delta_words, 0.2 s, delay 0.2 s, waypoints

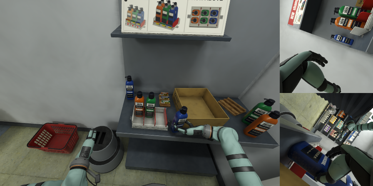R 232 525 341, -45 26 86, -89 0 -46, 51, tips 12 9 105, 17 72 105, 4 73 105. L -228 520 241, -29 66 69, -22 66 -72, 65, tips 12 0 104, 18 -78 105, 3 -78 105. Base. Head -11 38. Camera 1437, 1 67 75, 100 -1 0

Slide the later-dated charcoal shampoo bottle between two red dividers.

R left 9 up 53 away 8 tipnear 1 cw 7 tipright 1 close 15t504541486i500471494m500483496 L right 1 away 1 close 1t500500500i500501500m500500500 B500500500
